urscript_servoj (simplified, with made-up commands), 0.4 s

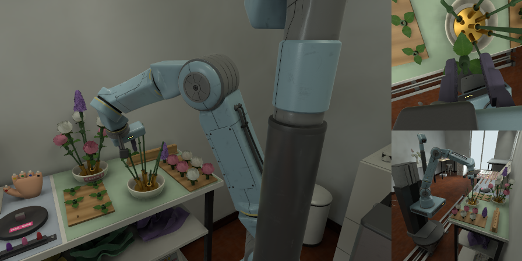R joints -39 18 -17 96 -36 68 14, 538 160 194, 29 -24 -92, -6 -97 23, 28. Torso joints 357. Base. Camera -179 392 534, 76 -55 -35, -59 -81 0
servoj([-0.6843, 0.3091, -0.2964, 1.6739, -0.6280, 1.1838, 0.2520])
rq_move(157)
set_torso([0.357])
set_base([0.000, 0.000, 0.0000])

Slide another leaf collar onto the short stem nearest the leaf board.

servoj([-0.7076, 0.2810, -0.2927, 1.6312, -0.6602, 1.2768, 0.2248])
